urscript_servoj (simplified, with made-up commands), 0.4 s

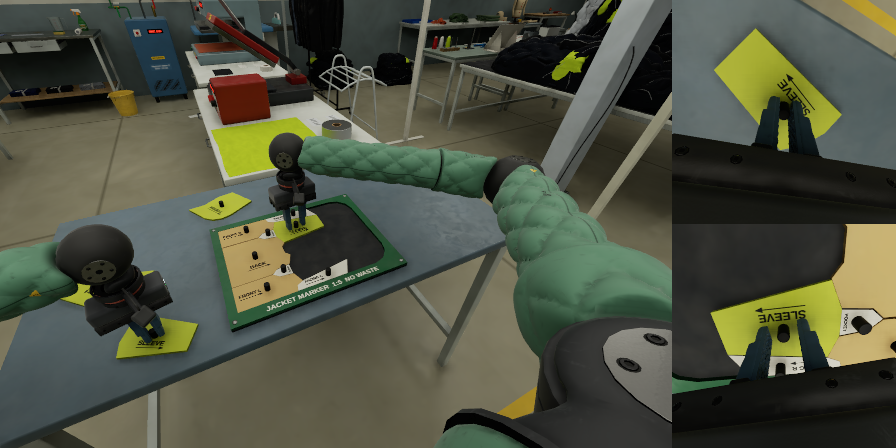R joints 71 52 -74 110 79 -94 53, 736 -255 21, 0 0 -100, -4 100 0, 30. L joints 81 46 -90 129 -100 89 -88, 570 112 15, 0 0 -100, -14 99 0, 12. Torso joints 585. Base. Camera 137 -43 529, 67 -38 -63, -49 -87 0
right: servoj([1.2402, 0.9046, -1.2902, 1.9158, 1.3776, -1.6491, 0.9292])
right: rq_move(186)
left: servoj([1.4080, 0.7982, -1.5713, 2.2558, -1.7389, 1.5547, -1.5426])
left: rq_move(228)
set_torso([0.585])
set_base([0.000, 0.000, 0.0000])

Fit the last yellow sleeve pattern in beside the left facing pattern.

right: servoj([1.2740, 0.9187, -1.2594, 1.9113, 1.4188, -1.6928, 0.9184])
left: servoj([1.4464, 0.7679, -1.5330, 2.2554, -1.6773, 1.5924, -1.4993])
left: rq_move(254)
set_base([0.000, 0.000, -0.0005])
